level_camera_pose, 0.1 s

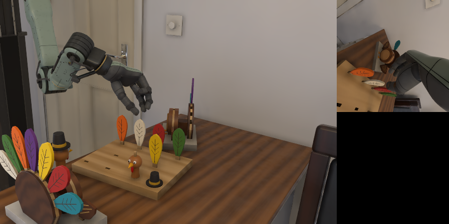R -78 317 986, 51 81 -30, 57 -6 82, 28, tips 19 33 149, 31 80 150, 8 80 150, -13 48 80. Camera 477, 1 32 95, 100 -4 0
R480579497551581470557494582028t500500500i500500500m500500500r500500500

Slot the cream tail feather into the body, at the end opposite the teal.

R478579495556578472549496587028
